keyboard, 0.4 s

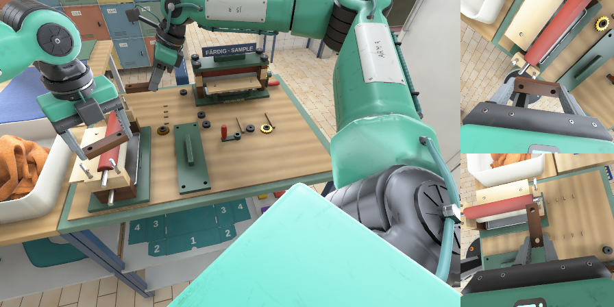R -214 333 570, -49 87 -11, -21 1 98, 23. L -256 324 329, 0 100 0, 74 0 67, 84. Base. Head -44 47. Camera 534, 0 74 68, 100 0 0

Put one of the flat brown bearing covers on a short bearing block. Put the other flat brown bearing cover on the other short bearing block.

R> a81 f12 s5 q1 x22 L> a27 f18 s13 k1 e25 x10
